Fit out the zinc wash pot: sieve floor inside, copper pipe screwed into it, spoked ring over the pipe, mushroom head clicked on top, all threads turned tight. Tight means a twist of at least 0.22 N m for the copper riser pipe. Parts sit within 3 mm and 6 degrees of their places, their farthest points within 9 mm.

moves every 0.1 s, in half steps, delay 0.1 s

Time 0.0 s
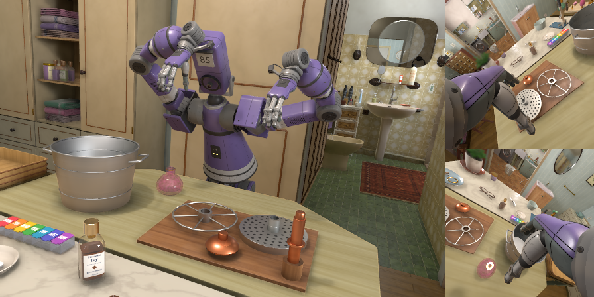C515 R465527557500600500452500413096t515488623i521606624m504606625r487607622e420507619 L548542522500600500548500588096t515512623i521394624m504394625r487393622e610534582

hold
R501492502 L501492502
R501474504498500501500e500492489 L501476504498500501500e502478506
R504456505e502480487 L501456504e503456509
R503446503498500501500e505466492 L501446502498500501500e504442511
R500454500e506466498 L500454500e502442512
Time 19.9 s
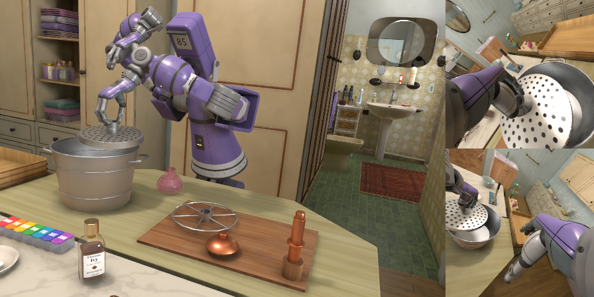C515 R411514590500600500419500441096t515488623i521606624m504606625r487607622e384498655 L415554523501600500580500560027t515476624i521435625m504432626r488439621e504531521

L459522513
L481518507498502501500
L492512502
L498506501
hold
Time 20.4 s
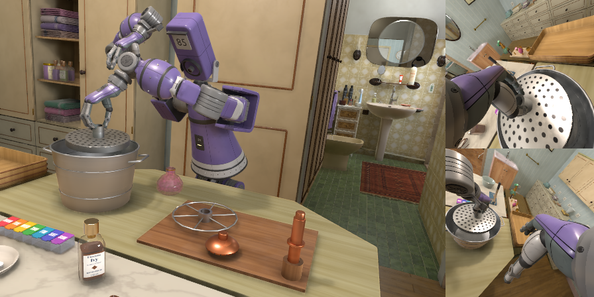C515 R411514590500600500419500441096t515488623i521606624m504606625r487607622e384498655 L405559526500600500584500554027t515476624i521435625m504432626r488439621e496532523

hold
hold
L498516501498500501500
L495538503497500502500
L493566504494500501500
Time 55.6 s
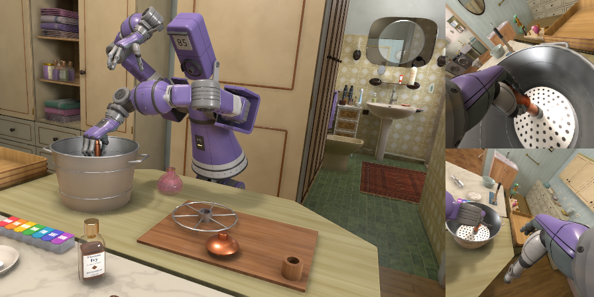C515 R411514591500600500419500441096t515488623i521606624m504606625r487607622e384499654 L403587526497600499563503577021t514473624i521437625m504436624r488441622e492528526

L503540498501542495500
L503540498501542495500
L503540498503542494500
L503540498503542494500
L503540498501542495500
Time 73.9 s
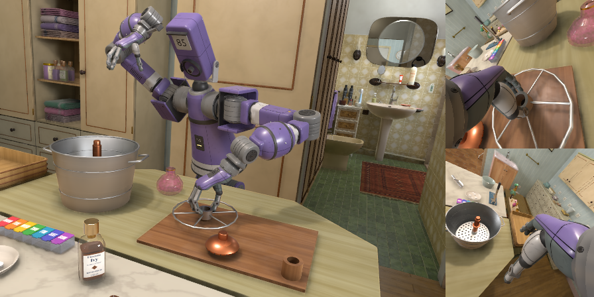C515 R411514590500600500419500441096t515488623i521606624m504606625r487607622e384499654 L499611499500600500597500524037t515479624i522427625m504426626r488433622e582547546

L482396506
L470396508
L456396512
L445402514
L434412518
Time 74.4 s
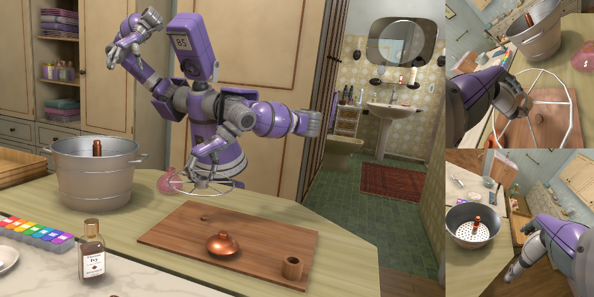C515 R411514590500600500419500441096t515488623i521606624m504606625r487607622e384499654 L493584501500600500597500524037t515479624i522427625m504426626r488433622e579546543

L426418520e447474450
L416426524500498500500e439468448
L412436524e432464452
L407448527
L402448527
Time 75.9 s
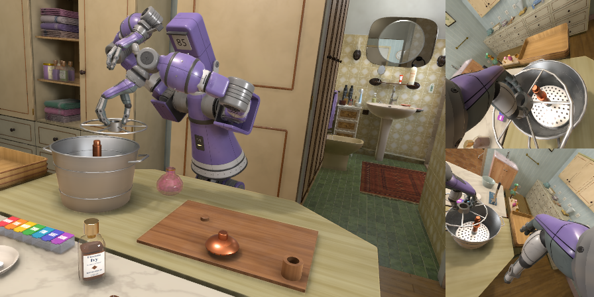C515 R411514590500600500419500441096t515488623i521606624m504606625r487607622e384499654 L418553522500600500596500527037t515479624i522427625m504426626r488433622e514524521

L446532515e452500509
L467532510
L484524505499500503500
L494518501
hold
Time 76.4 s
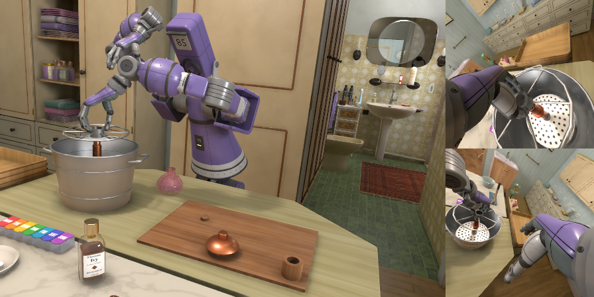C515 R411514590500600500419500441096t515488623i521606624m504606625r487607622e384499654 L405561526500600501596500528037t515479624i522427625m504426626r488433622e502526523

hold
hold
L500502500
L502506499
L502510499
L500510500
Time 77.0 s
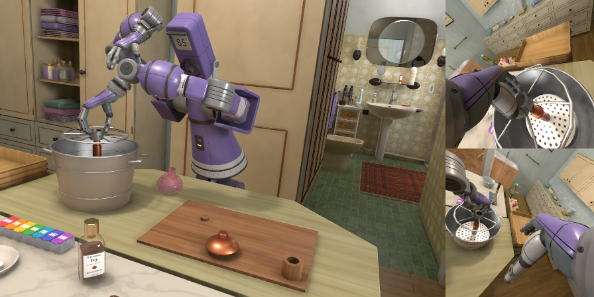C515 R411514590500600500419500441096t515488623i521606624m504606625r487607622e384499654 L405563526499600500596500528037t515479624i522427625m504426626r488433622e502526522

L501510502
L501510502
L502510499
L502508499
L502508499i499509499m501506498
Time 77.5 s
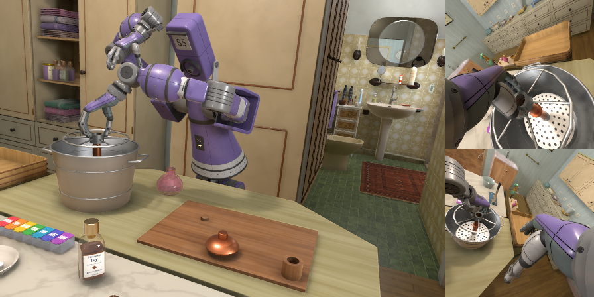C515 R411514590500600500419500441096t515488623i521606624m504606625r487607622e384499654 L405566526499600500596500528037t515479624i522427625m504426626r488433622e503528522

L500510500
L500510500
L500510500
L500508500
hold
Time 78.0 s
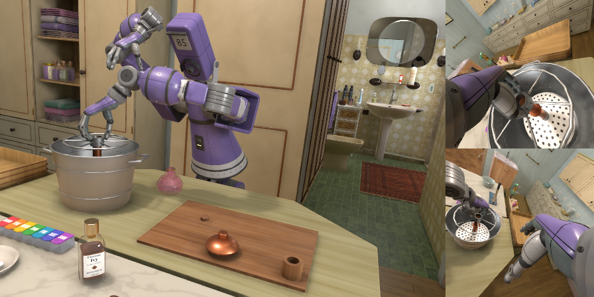C515 R411514590500600500419500441096t515488623i521606624m504606625r487607622e384499654 L405568526499600500596500528037t515479624i521427626m505427625r488433622e503529521

hold
hold
L500514500
L500530500
L500544500
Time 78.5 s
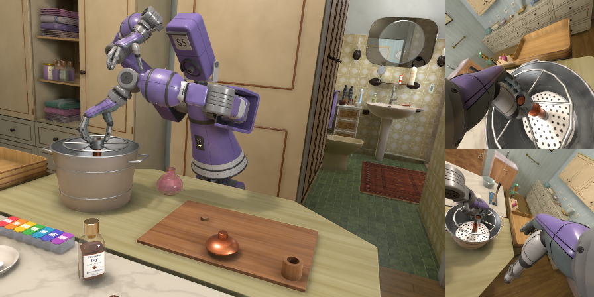C515 R411514590500600500419500441096t515488623i521606624m504606625r487607622e384499654 L405571526500600500596500528037t515479624i521427626m505427625r488433622e503530521

L500546500
L500540500
L500532500e503510498
L500524500e500504500
L500516500
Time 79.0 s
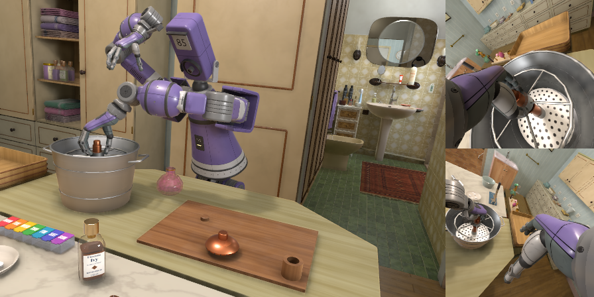C515 R411514590500600500419500441096t515488623i521606624m504606625r487607622e384499654 L405581526500600500596500528037t515479624i521427626m505427625r488433622e503535520

L500510500
hold
hold
hold
L500500500500498500500t501493499i499505499m500503499
Lt500501500i500501500m500501500
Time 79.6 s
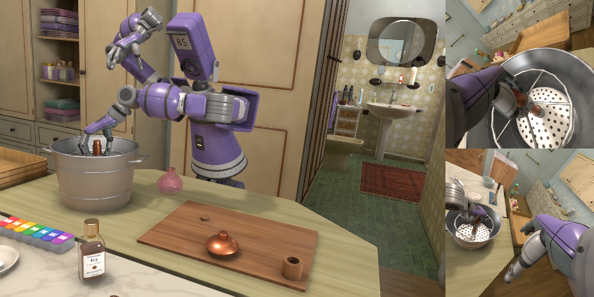C515 R411514590500600500419500441096t515488623i521606624m504606625r487607622e384498655 L405583526499600500596500528037t515479624i521427626m505427625r488433622e503536520

L501498502500496500500i500499500m500499500r500499500
Lt500501500i500498500m500498500r500498500
L500496500t500501500i500497500m500497500r500497500
L500492500t500502500i500497500m500497500r500496500
L500478500t500507500i500492500m500493500r500488500
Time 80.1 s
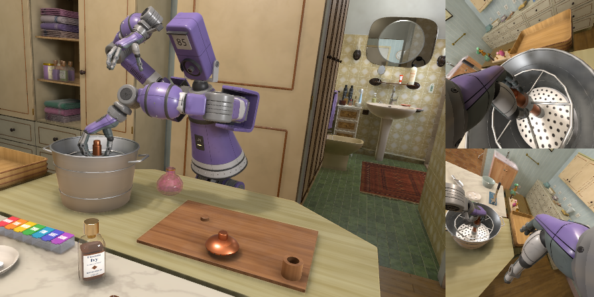C515 R411514590500600500419500441096t515488623i521606624m504606625r487607622e384498655 L405582526499600500595501530043t515482624i521425626m504424626r488431622e503535520

L500462500t500506500m500495500r500487500
L500434500499500498500i500496500
L505416497t500494500i500505500m500504500r500504500
L528426481i500504500m500505500r500505500e524464502
L558448461500498500500i500505500m500505500r500505500
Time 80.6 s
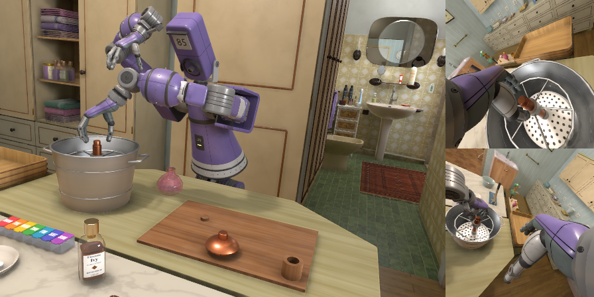C515 R411514590500600500419500441096t515488623i521606624m504606625r487607622e384498655 L406568526500600500595500530049t515485624i521421626m504421626r488421622e503530521

L580476446t500499500m500501500r500503500
L588492441500498500500t500494499i500506499m500502499
L590504440t500499500i500503500m500501500
L592508439500496500500t500494499i500505499m500503499e585512499
L589512443t500502500i500499500m500502500
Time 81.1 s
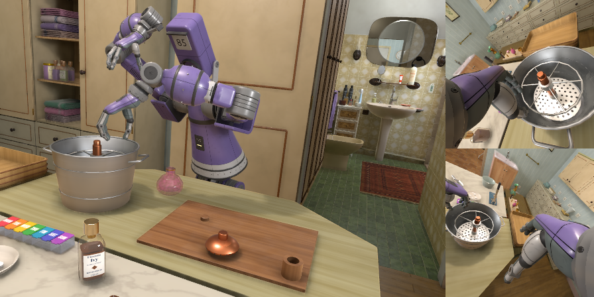C515 R411514590500600500419500441096t515488623i521606624m504606625r487607622e384499654 L428564511500600500595500532038t515479624i521427626m504425625r488426622e522530519

L591512442i500499500
L590516440501498497500
L591516437501496497500
L590518440
L591518442500496500500e562516519
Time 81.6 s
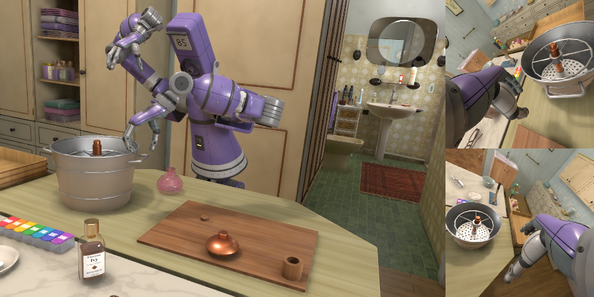C515 R411514590500600500419500441096t515488623i521606624m504606625r487607622e384499654 L451567495500600500594500534039t515480624i521426626m504426625r488426622e542535521

L590522440e556512520
L590522440500496500500
L590526440
L587526442500498500500
L588528441499496498500
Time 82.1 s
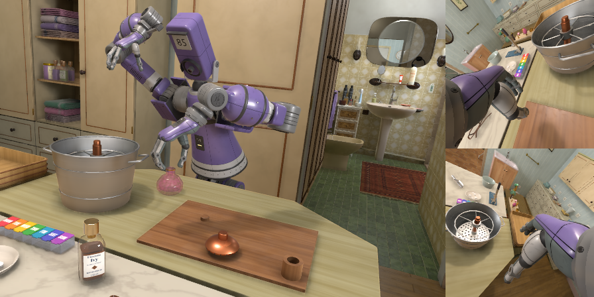C515 R411514590500600500419500441096t515488623i521606624m504606625r487607622e384499655 L475573480500600500593500537039t515480624i521426626m504426625r488426622e557540526

L588530444
L586536445500498500500
L583538444500496500500
L583542444
L580548446
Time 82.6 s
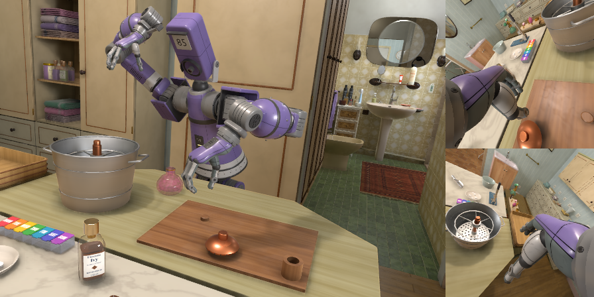C515 R411514590500600500419500441096t515488623i521606624m504606625r487607622e384499655 L498582465500600500592500539039t515480624i521426626m504426625r488426622e564544530

L569552455
L555554463499498498500e496504498
L537548476
L520538486
L509528495500500500500
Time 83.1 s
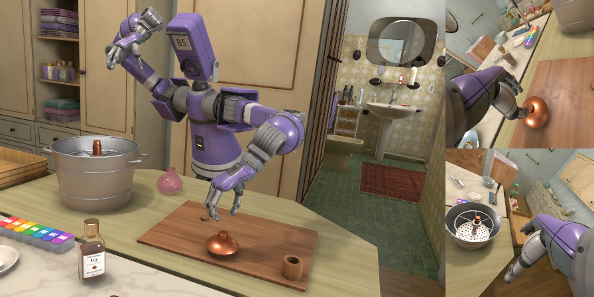C515 R411514590500600500419500441096t515488623i521606624m504606625r487607622e384499654 L513595455501600500592500540039t515480624i521426626m504426625r488426622e564546530

L503516498
hold
L500502500
hold
hold
L499514498t500498500i500503500m500502500r500503500
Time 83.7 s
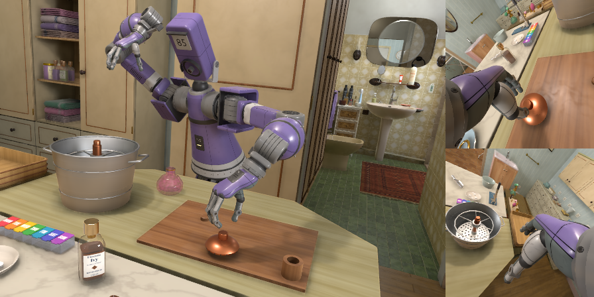C515 R411514590500600500419500441096t515488623i521606624m504606625r487607622e384499654 L513598455500600500592500540039t515480624i521426626m504426625r488426622e563547530

L497530499i500502500m499500500r500506500
L497542499t501492499i500505499m500502500r500505500
L499540498t500497500i500504500m500504500r500504500
L500532500t500497500i500505500r500506500
L500520500t499499501i500504500m500504500
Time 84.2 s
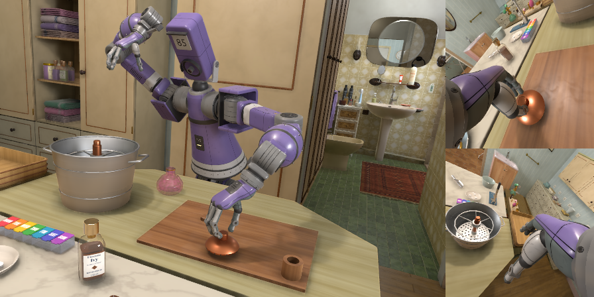C515 R411514590500600500419500441096t515488623i521606624m504606625r487607622e384499654 L513606454500600500592500540029t516475624i521431625m504430625r488432622e562549529

L500508500t500498501i500505500m500504500r500506500
L500502500t500497500i500505500m500504500r500506500
Lt500495500i500504500m500504500r500506500
Lt500495500i500505500m500504500r500506500
Lt499500500i500500499m500504500r500506500
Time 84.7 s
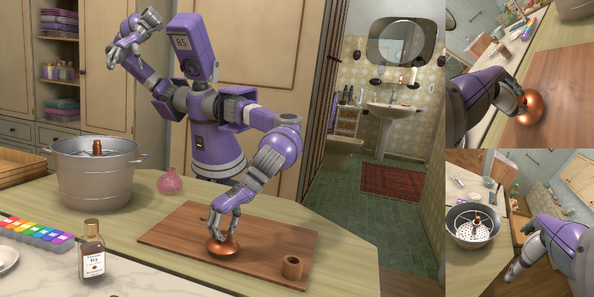C515 R411514590500600500419500441096t515488623i521606624m504606625r487607622e384499654 L513608454500600500592500540021t515473625i521437626m504436625r488441622e562550529

Lt500498499i500502499m499500500r500501500
Lt501490497i500505498m500501499r500498500
Lt502483496i499509498m500502499
L500498500t501485496
L500482500m500504499
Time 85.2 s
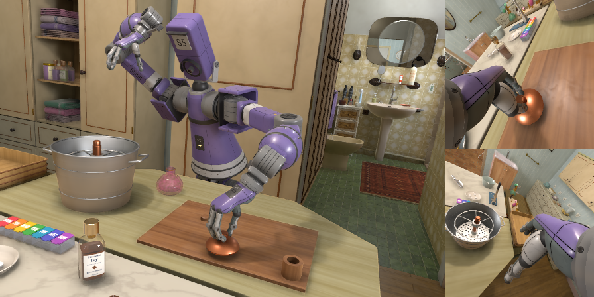C515 R411514590500600500419500441096t515488623i521606624m504606625r487607622e384499654 L513608454500600500592500540019t515470624i521437625m504436625r488442622e562550529

L498462501i500510497m500505498
L490438506
L477418516t501486496i500511497
L458412527t501484495i499511496m501506497
L443416538500502500500t501483495i499512496
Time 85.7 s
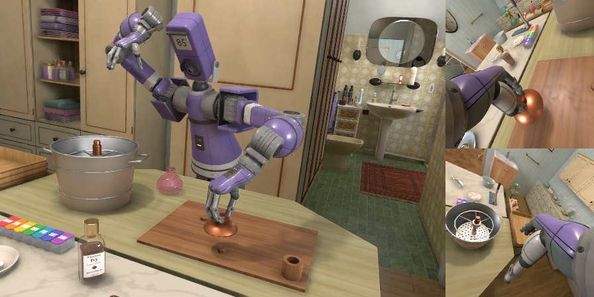C515 R411514590500600500419500441096t515488623i521606624m504606625r487607622e384499654 L510594456500600500591500540018t515470624i522438626m504436625r488442622e564547530

L433424544
L428432547501502502500m500506498e497478499
L424440549501504502500
L419442552
L420448554
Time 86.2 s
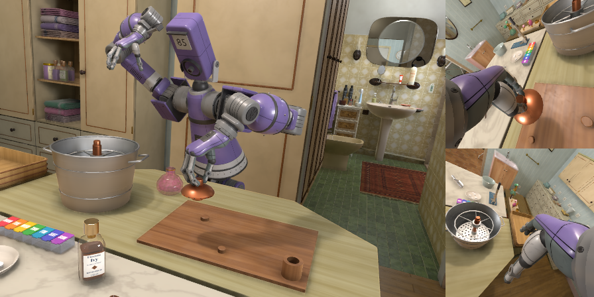C515 R411514590500600500419500441096t515488623i521606624m504606625r487607622e384498654 L491576469500600500592500538018t515470624i522438625m504436625r488442622e563542530

L419448555500504500500
L418454553
R500500500 L416454554500504500500
L416458554501504502500e454474481
L413460558501504502500e450468483
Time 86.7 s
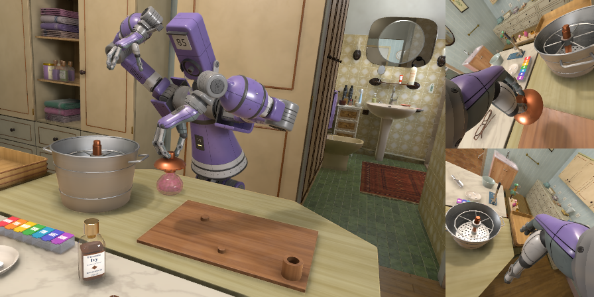C515 R411514590500600500419500441096t515488623i521606624m504606625r487607622e384499654 L470563483500600499593500536018t515470624i522438625m504436625r488442622e555538526

L412462559500504500500
L415466557500504500500
L413468558
L413470558501504502500
L410472560e429466493
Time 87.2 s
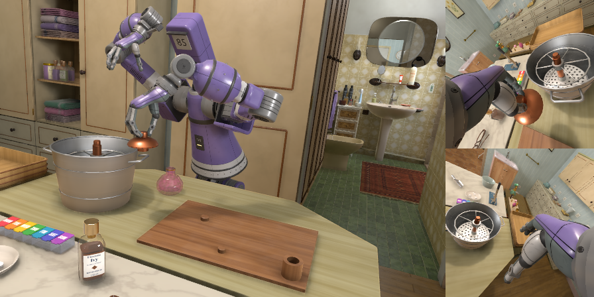C515 R411514590500600500419500441096t515488623i521606624m504606625r487607622e384499654 L447554498500600500594500533018t515470624i522438625m504436625r488442622e540531521

L409476558500504500500
L410478560500504500500
L408482561500504500500
L410490560
L412498559499504503500e421480512
